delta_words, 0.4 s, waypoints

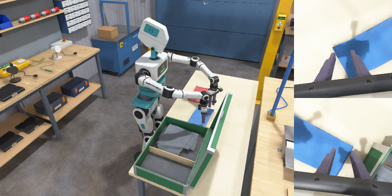R 433 1235 1430, 8 100 4, -17 6 -98, 46. L 552 1235 1635, 0 100 -8, -76 -5 -65, 46. Base. Camera 1319, -2 57 82, 100 4 0

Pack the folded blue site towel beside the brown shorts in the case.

R right 8 down 9 near 4 tipaway 1 cw 20 tipleft 1 L right 7 down 9 near 7 ccw 20 tipleft 1 B500500500
